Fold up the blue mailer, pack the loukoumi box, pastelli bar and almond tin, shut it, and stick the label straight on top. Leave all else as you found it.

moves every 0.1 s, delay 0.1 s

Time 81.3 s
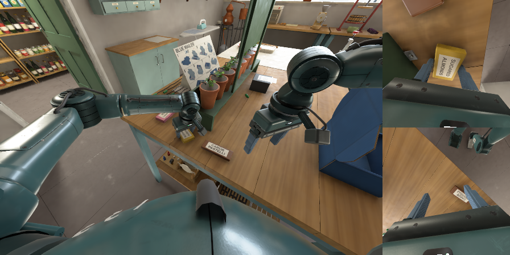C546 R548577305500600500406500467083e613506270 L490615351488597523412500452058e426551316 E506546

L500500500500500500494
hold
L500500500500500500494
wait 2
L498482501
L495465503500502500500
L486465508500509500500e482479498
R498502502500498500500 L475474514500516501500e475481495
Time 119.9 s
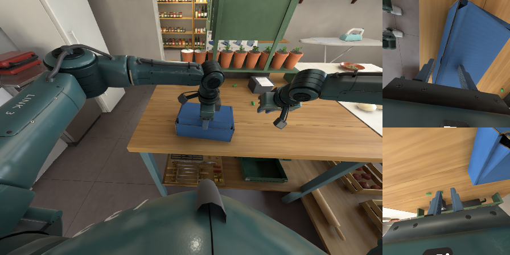C546 R572584355505582557400500509022e619518270 L512592347501599516509484598058e440530318 E506546

L499516498e503506501
L500515500e501503500
L500509500e500502500
Le500501500
L500503500
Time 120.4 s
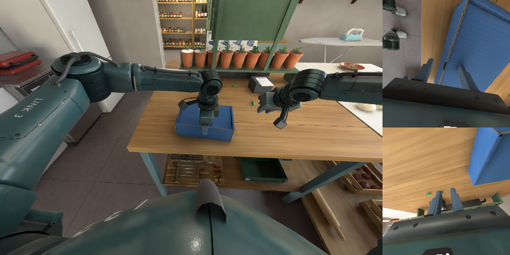C546 R572584355505582557400500509022e619519270 L512598346501599515509485598061e440532318 E506546

hold
hold
L498482503499503500500
L494463506499505500492
L484461507499497497500
L475472506498488495492
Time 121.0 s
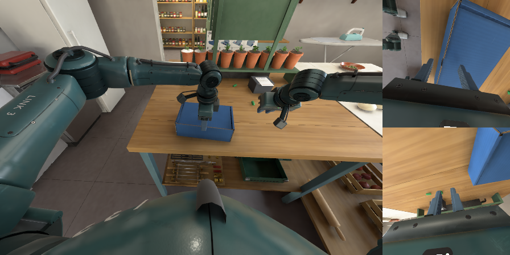C546 R572584355505582557400500509022e618518270 L510588348503599514512486598053e436527317 E506546

L469481507497481493491
L465486506497476491500e461496492
L463488505497474491491e459496489
R500500500 L463488505496474491500e463498488
L464488506496474491492
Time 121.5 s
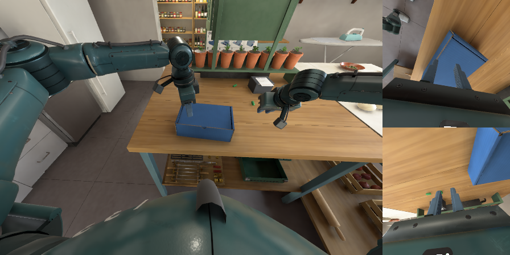C546 R572584355505582557400500509022e619519270 L492579351512598512469492595035e415525312 E506546

L466489506497476492500
L479493504498485495500
hold
hold
hold
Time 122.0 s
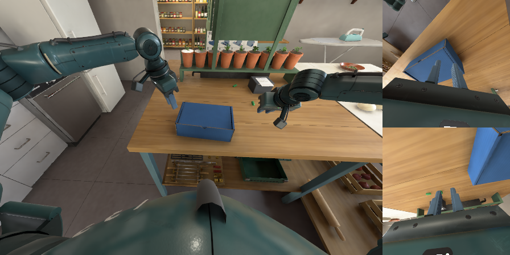C546 R572584355505582557400500509022e619518270 L480575353519597513443500582027e405525308 E506546

hold
hold
L500500500 B500499500
B501497501
B501493503
